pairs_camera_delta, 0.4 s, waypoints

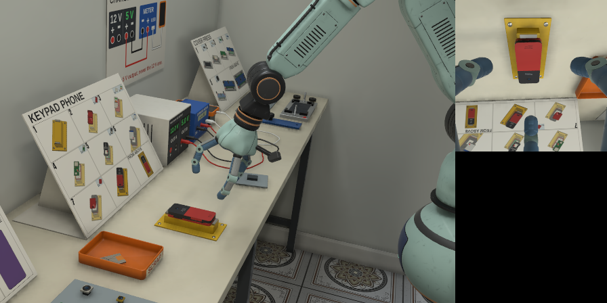R -22 64 1218, -40 83 39, -68 2 -73, 92, tips 0 -53 146, 47 28 147, -46 27 146. Base. Camera 654, 9 -92 -38

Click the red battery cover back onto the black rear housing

position x=+19 y=-14 z=-11 rotation rx=+0.0 ry=-0.5 rz=+1.2 grip=+2 thumb thumb_x=+0 thumb_y=-1 thumb_z=+1 index index_x=+0 index_y=+0 index_z=+0 middle middle_x=-1 middle_y=+0 middle_z=+0
